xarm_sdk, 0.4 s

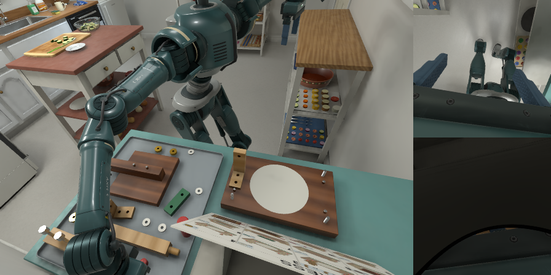R 298 -753 49, 1 0 -100, -96 -28 -1, 18. L 313 163 286, 0 0 -100, 0 -100 0, 110. Base. Camera 544 -719 613, -45 55 -70, 83 55 -10
right.set_servo_cartesian([298.2, -753.4, 49.1, -179.3, -0.3, -73.8])
right.set_gripper_position(138)
left.set_servo_cartesian([312.7, 163.0, 286.5, 179.9, 0.0, 0.1])
left.set_gripper_position(850)
base.move(0.0, 0.0, 0.0)

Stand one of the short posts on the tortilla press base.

right.set_servo_cartesian([295.5, -744.9, 67.6, -179.3, -0.3, -74.5])
right.set_gripper_position(2)
base.move(0.0, 0.1, 0.0)
